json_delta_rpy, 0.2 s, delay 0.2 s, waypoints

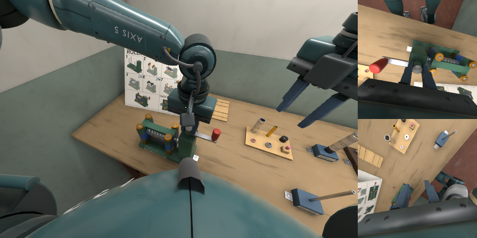R 294 -218 302, 1 0 -100, -89 -45 -1, 37. L 333 -10 181, 0 0 -100, 34 94 0, 23. Base. Head 4 48. Camera 108 5 474, 67 5 -74, 7 -100 0

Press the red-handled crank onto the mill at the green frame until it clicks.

{"right": {"position": {"x": 0.1, "y": 0.3, "z": 0.1}, "rotation": {"roll": 0.4, "pitch": 0.0, "yaw": 0.0}}, "left": {"position": {"x": 0.0, "y": -0.2, "z": -16.2}, "rotation": {"roll": 0.2, "pitch": 0.6, "yaw": -0.5}, "grip": 0.12}, "base": {"forward": -0.2, "left": 0.1, "turn_left": 0.0}, "head": {"pan": 0.0, "tilt": -0.1}}
